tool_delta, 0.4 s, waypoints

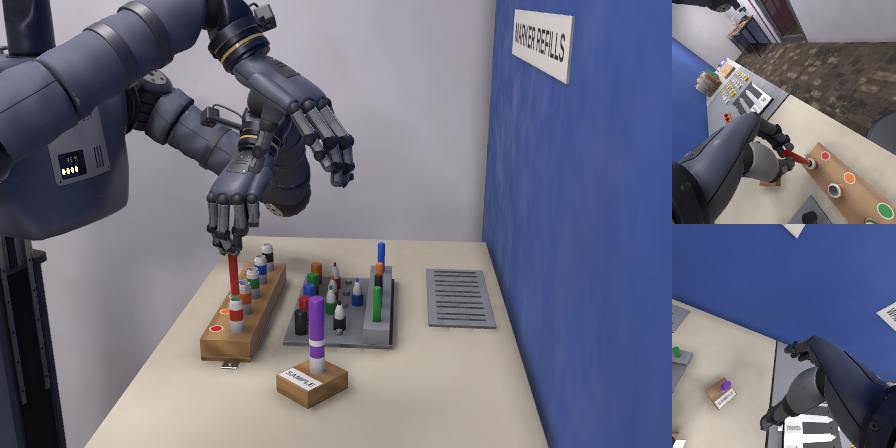R -45 194 820, 0 100 0, 92 0 -39, 96, tips 15 -12 123, 21 106 124, 4 106 125, -13 107 122, -28 104 102. L -153 343 977, 0 100 0, 41 0 91, 5, tips 15 -36 124, 24 -57 125, 6 -55 126, -10 -41 60, -21 -40 54. Base. Camera 517, 0 31 95, 100 1 0

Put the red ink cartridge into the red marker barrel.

R500500500 L499498509500500500495t501494498i500503499m500503499r500500500l501501500 B500500500
